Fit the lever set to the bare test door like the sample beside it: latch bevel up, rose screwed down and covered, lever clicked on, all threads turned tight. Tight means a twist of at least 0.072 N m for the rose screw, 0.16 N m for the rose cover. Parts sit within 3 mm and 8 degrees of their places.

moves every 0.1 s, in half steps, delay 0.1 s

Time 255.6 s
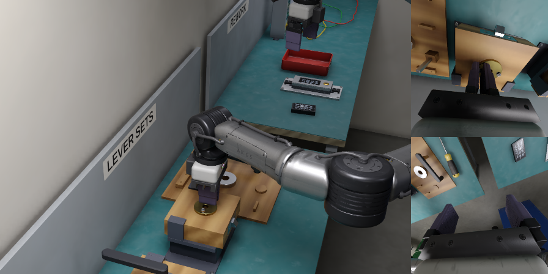C531 R570637601500600500555500583094e639603644 L509685494500600500456500410007e568633438

L500500498500534500500
L498500498500512500500
L500502500e500490502
Le500490502
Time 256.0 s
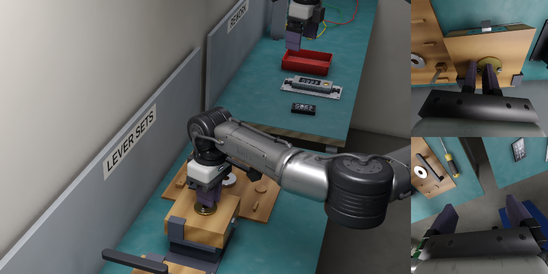C531 R570637601500600500555500583094e639603644 L509685494500600500442500419015e568633437

L500498502
hold
hold
hold
L500500500500450500500
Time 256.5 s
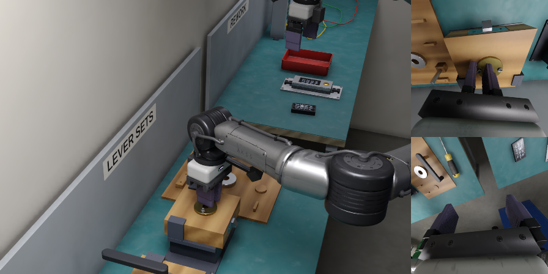C531 R570637601500600500555500583094e639603644 L509685494500600500442500418015e568632438

L500500500500400500500
L500500500500382500500
L500500500500382500500
L500500500500380500500e500496500
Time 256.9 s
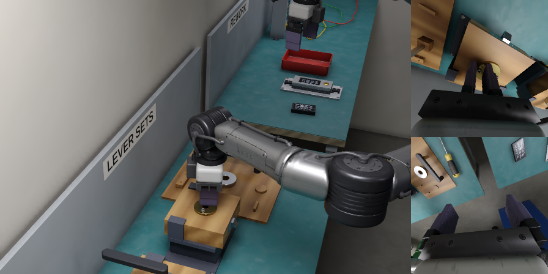C531 R570637601500600500555500583094e639603644 L509685494500600500507500400015e568633438

L500500500500380500500
L500500500500380500500
L500502500500380500500e502494500
L500500500500382500500
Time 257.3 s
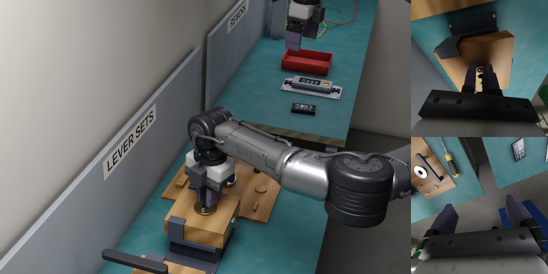C531 R570637601500600500555500583094e639603644 L509685494500600500588500453015e568632438

L500498500500382500500
L500500500500380500500
L500500500500380500500
L500500500500382500500e498496502
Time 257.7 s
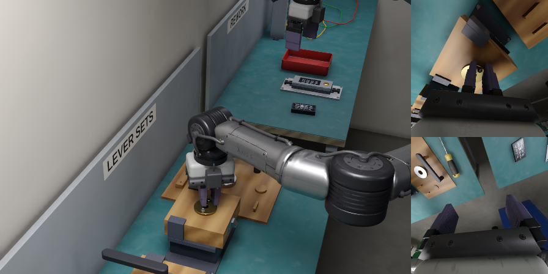C531 R570637601500600500555500583094e639603644 L509685494500600500592500539015e568632438

L500500500500380500500
L500500500500380500500
L500500500500380500500e498498502
L500500500500380500500
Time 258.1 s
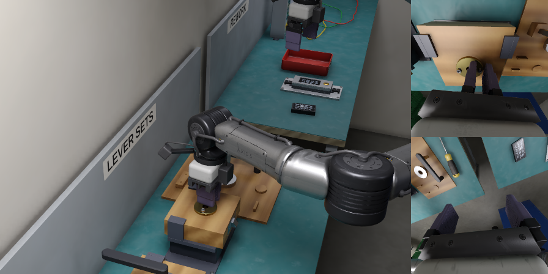C531 R570637601500600500555500583094e639602644 L509685494500600499528501596015e568632438

L500500500502382500500
L500500500502382500500e502494500
L500500500500380500500
L500498500500380500500
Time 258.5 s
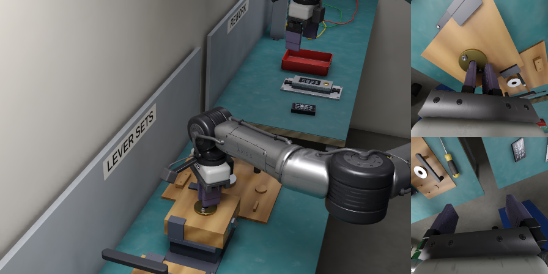C531 R570637601500600500555500583094e639603644 L509685494500600500443500582015e568631438

L500500500500380500500
L500502500500380500500e500498500
L500500500500380500500
L500498500500382500500
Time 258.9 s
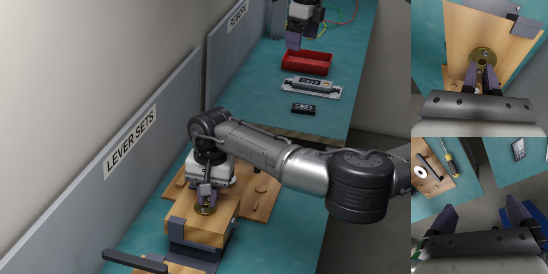C531 R570637601500600500555500583094e639603644 L509685494500600500400500507015e568631438

L500500500500390500485e500498500
L500500500500430500500
L500500500500474500500
hold
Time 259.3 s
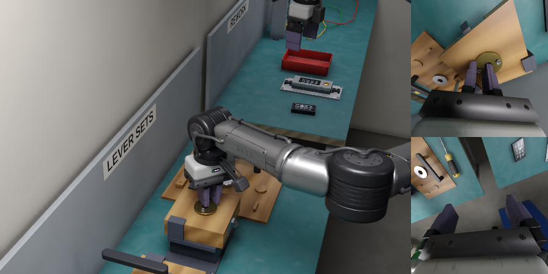C531 R570637601500600500555500583094e639602644 L509685494500600500411500455014e568631438

hold
hold
L500500500500508500500
L500500500500548500500
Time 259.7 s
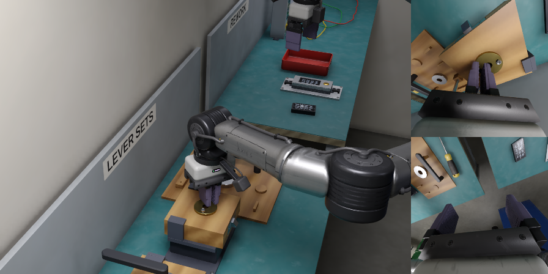C531 R570637601500600500555500583094e639602644 L509685494500600500410500457008e568631438

L500500500500590500500
L500500500500610500500e502494500
L500500500500614500500
L500500500500616500500
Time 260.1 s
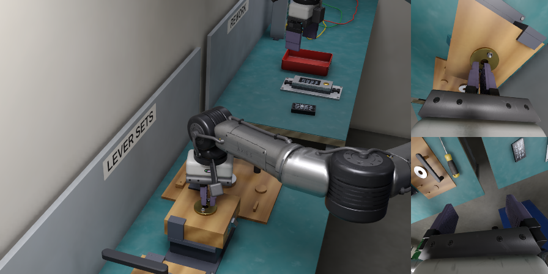C531 R570637601500600500555500583094e639603644 L509685494500600500405500530008e568630438

L500500500500616500500
L500500498500616500500
L500500498500614500500e500496500
L500500498500614500500
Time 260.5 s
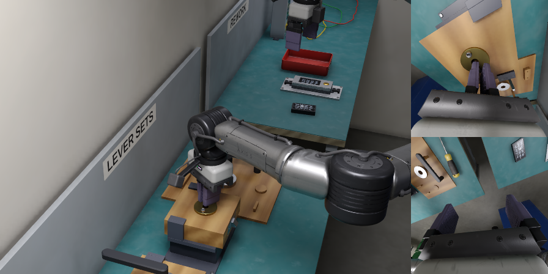C531 R570637601500600500555500583094e639603644 L509685494500600500460500592008e568631438

L500500500500614500500
L500500498498614500500
L500500498498616500500e500500500
L500500498500616500500
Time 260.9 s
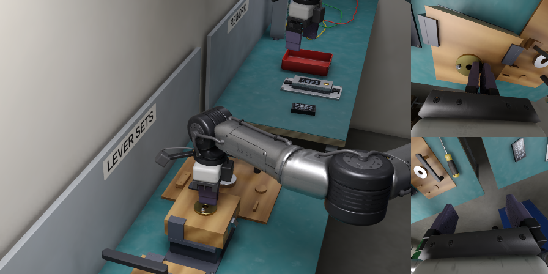C531 R570637601500600500555500583094e639602644 L509685494500600500544500590008e568632438

L500500498500614500500
L500500498500614500500e500500500
L500500498500616500500
L500500498500616500500
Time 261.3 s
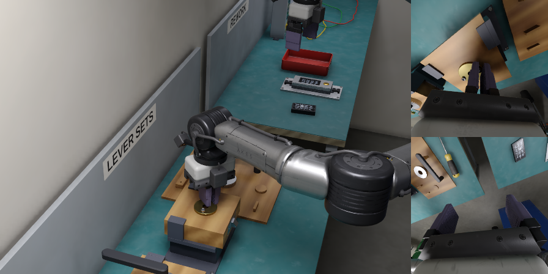C531 R570637601500600500555500583094e639602644 L509685494500600500597500526008e568632438

L500500498500614500500e500500500
L500500498500614500500
L500500498500616502500
L500500498500616502500e500500500
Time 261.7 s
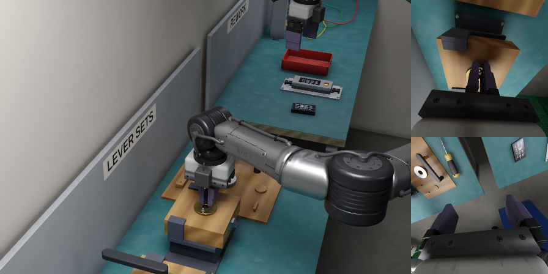C531 R570637601500600500555500583094e639602644 L509685494500600501583500444008e568632437

L500500498500614500500
L500500498498614500500
L498500498500616500500
L498500498500616500500e502494500
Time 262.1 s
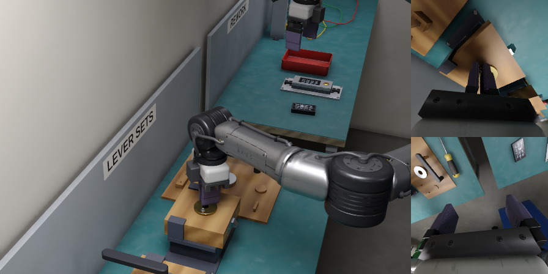C531 R570637601500600500555500583094e639603644 L509685494500600500511500401008e568633438

L498500498500610502510
L498500498500590502507
L498500498500566500500
L498500498500536500500
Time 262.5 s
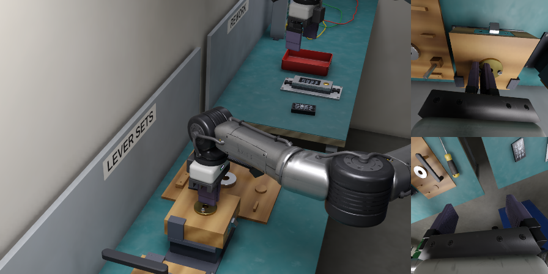C531 R570637601500600500555500583094e639603644 L509685494500600500447501415008e568632438

hold
L500500500
hold
L500500502500500500500
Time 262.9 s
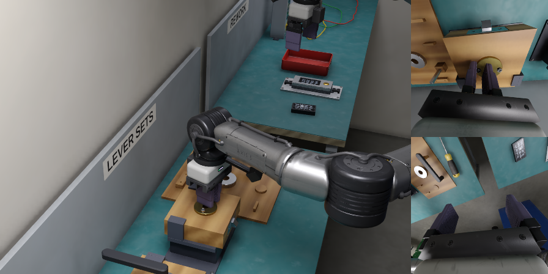C531 R570637601500600500555500583094e639603644 L509685494500600500442500418015e568633438

hold
hold
hold
L502500500500454500500
L500500500500406500500
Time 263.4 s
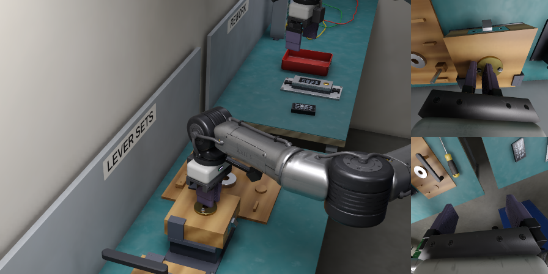C531 R570637601500600500555500583094e639603644 L509685494500600500453500412015e568633438

L500500500500388500500e498494502
L500500500500388500500
L500498500500388500500
L500500500500388500500
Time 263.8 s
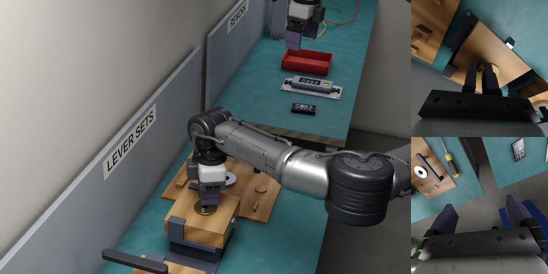C531 R570637601500600500555500583094e639602644 L509685494500600500534500406015e568632437

L500500500500388500500e500494502
L500500500500388500500
L500498500500386500500
L500500500500386500500
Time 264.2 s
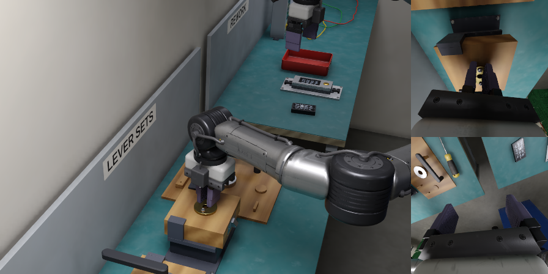C531 R570637601500600500555500583094e639603644 L509685494500600500593500463015e568632438

L500502500500388500500e500496500
L500500500500388500500
L500500500500388500500
L500500500500388498500
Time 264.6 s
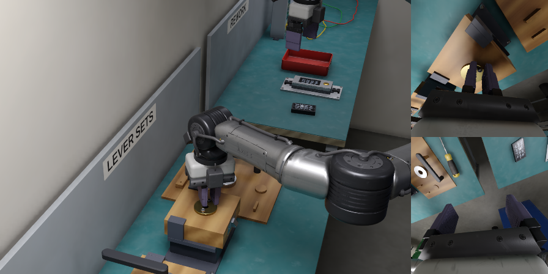C531 R570637601500600500555500583094e639603644 L509685494500600500590501544015e568632438

L500500500500388500500e502494500
L500500500500388500500
L500498500500386500500
L500500500500386500500
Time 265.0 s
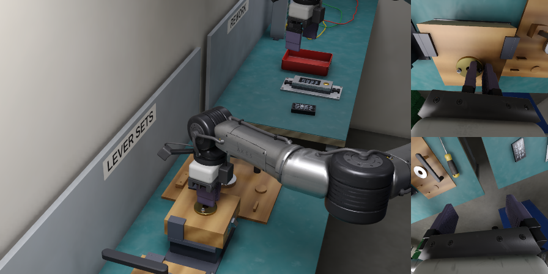C531 R570637601500600500555500583094e639603644 L509685494500600500526500596015e568631438

L500500500500388500500e500496500
L500502500500388500500
L500500500500388500500
L500500500500396500485
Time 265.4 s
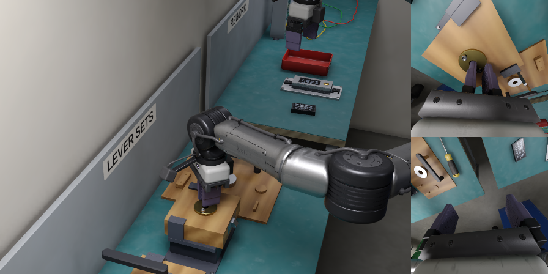C531 R570637601500600500555500583094e639603644 L509685494500600500446500584015e568631438

L500500500500434500500e500498500
L500500500
L500500500500496500500
hold
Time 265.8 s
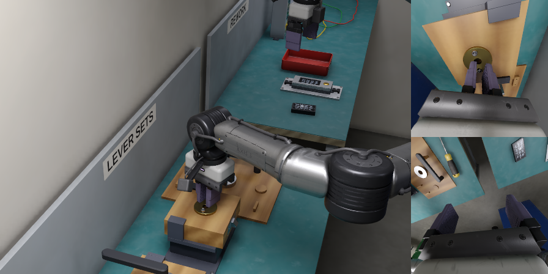C531 R570637601500600500555500583094e639602644 L509685494500600500424500565015e568631438

hold
hold
hold
hold
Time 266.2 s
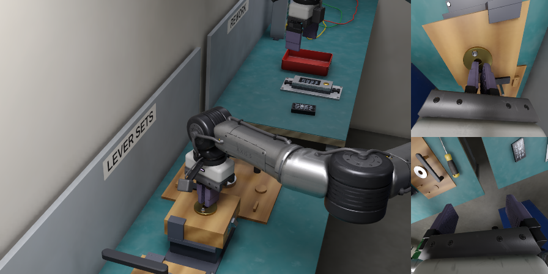C531 R570637601500600500555500583094e639602644 L509685494500600500424500565008e568631438

hold
L500500500500508500500
L500500500500550500500
L500500500500594500500e502496500
L500500500500614500500
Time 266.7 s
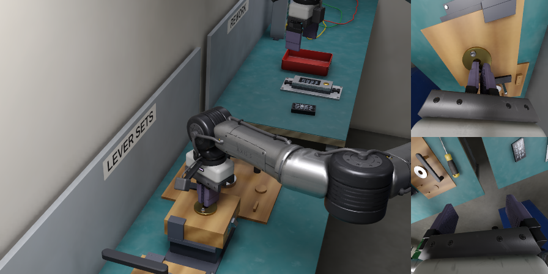C531 R570637601500600500555500583094e639603644 L509685494500600500442500582008e568631438

L500500500500616500500
L500498500500616500500
L500498498500618500500e502496498
L500498498500618500500
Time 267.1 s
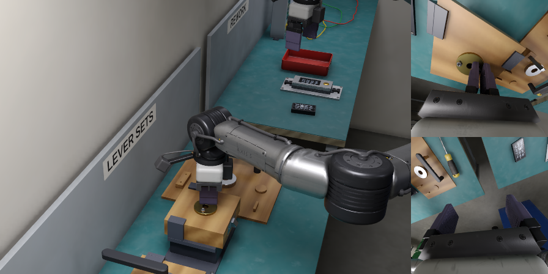C531 R570637601500600500555500583094e639603644 L509685494500600500525500597007e568631438

L500498498500618500500
L500498498500618500500
L500498498500618500500
L500498498500618500500e500498500
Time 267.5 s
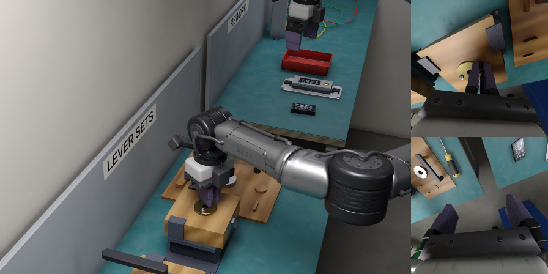C531 R570637601500600500555500583094e639603644 L509685494500600500586500552007e568632438

L500500498500618500500
L500500498500618502500
L500500500500618502500e500500500
L500500500500620500500
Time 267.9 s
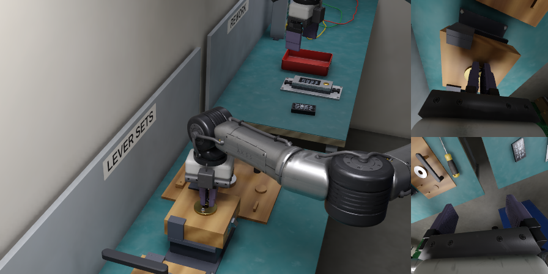C531 R570637601500600500555500583094e639603644 L509685494500600501590501457007e568632437

L500500500500620500500
L500500500500618500500e500500500
L500500500500618500500
L502500500500618500500
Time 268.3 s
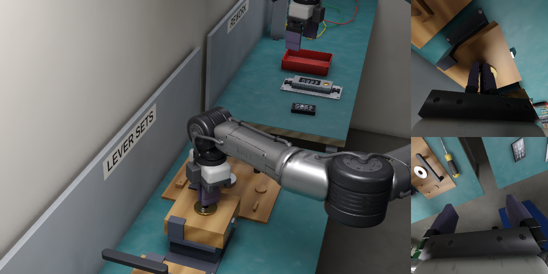C531 R570637601500600500555500583094e639603644 L509685494500600500525500403008e568632438

L502500500500614500510e500500500
L500500498500594500507
L500500498500570500500
L500500500500538500500
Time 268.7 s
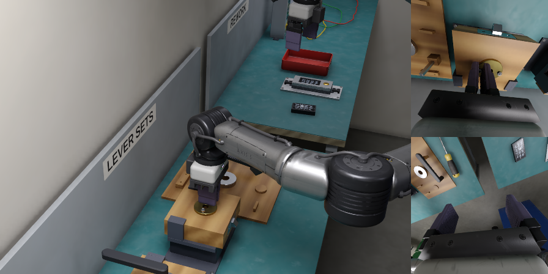C531 R570637601500600500555500583094e639603644 L509685494500600500451500413017e568633438

hold
hold
hold
hold
hold
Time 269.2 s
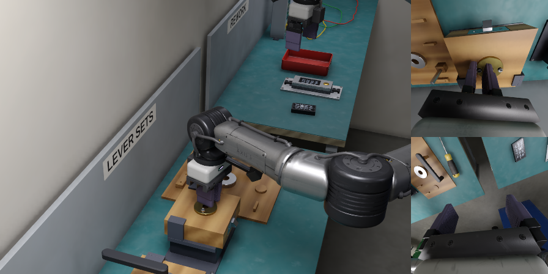C531 R570637601500600500555500583094e639603644 L509685494500600500442500418015e568633438

L500496500500454500500
L500492500500408500503e502490500
L500490498500390500500
L500488500500388500500
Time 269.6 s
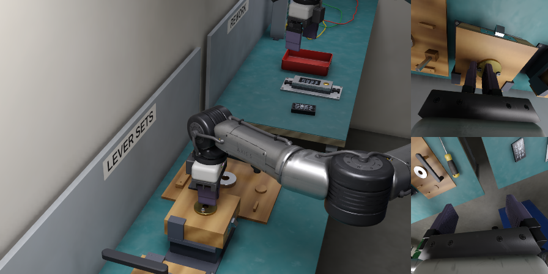C531 R570637601500600500555500583094e639603644 L509684494500600500492500400015e568632438

L500492500500388500500
L500494500500388500500
L500496496500388500500e500494500
L498498492500388500500
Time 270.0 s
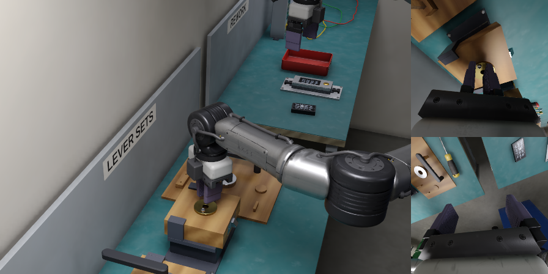C531 R570637601500600500555500583094e639603644 L509683494500600500569500428018e568631437

L495498490500388500500
L495502486500388500500
L495500482500388500500
L493498480500388500500e504496496
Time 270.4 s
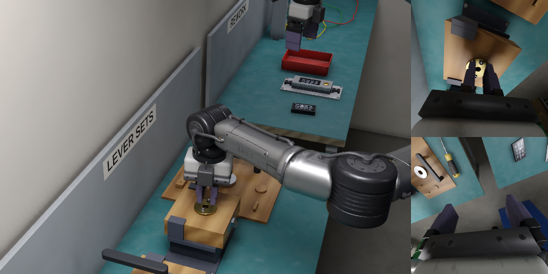C531 R570637601500600500555500583094e639603644 L508682491500600500600500503018e569632436

L493500480500388500500e504494496
L493498482500388500500e504498496
L495500484500388500500e504502496
L495500486500388500500e504502496
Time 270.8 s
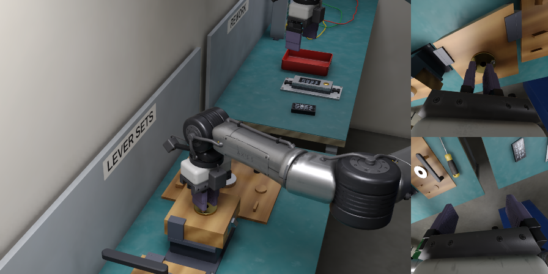C531 R570637601500600500555500583094e639603644 L506682487500600500565500576018e570632435

L495500488500388500500e502500498
L498500492500388500500e502500498
L500500496500388500500e502500498
L500500498500388500500
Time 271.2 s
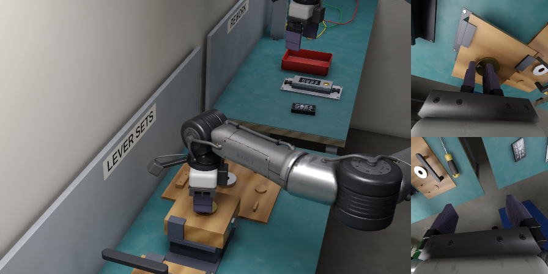C531 R570637601500600500555500583094e639603644 L506682485500600500487500599018e570632435

L500502500500388500500
L500506500500388500500
L500506500500388500500e498498502
L500508500500388500500
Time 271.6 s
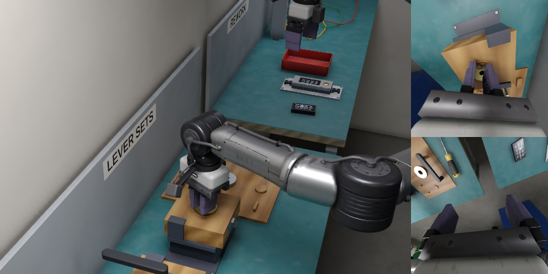C531 R570637601500600500555500583094e639603644 L506683485500600499417501556018e570632435

L500508500500388502500
L500508500500388500500e500500500
L500506500502388500500e498496502
L500502500500396500482
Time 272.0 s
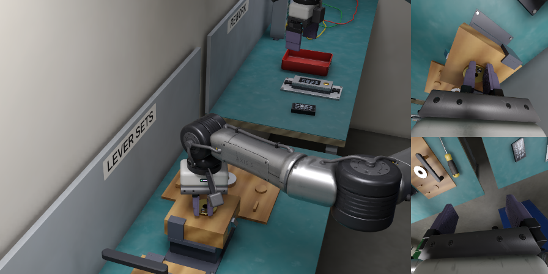C531 R570637601500600500555500583094e639603644 L506685485501600500403501477018e570632435

L500502500500434500500
hold
L500500500
hold
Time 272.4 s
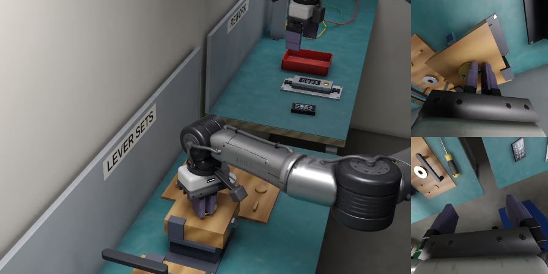C531 R570637601500600500555500583094e639603644 L506685485501600500414501450008e570632435

hold
L500500500500508500500
L500500500500548502500
L500500500500590502500
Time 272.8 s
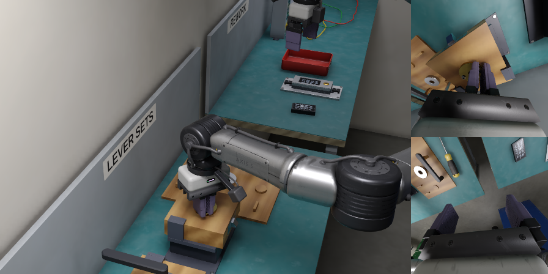C531 R570637601500600500555500583094e639603644 L506685485500600500407500463008e570632435

L500500500500610500500e498498502
L500500500500614500500
L500500500500616500500
L500500500500616500500
